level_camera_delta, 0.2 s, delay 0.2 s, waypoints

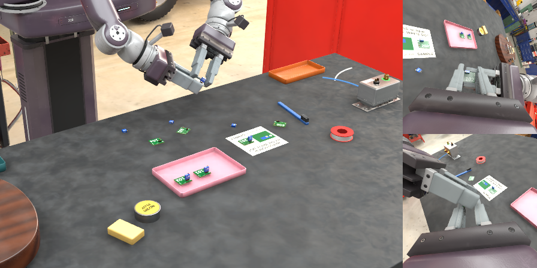R -4 611 1378, 84 54 11, 12 1 -99, 24. L 12 592 1375, -26 54 -80, -82 -56 -11, 29. Camera 1585, 1 48 88, 100 -2 0

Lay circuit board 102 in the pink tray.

R500500499500500500520 L501500500500500500471
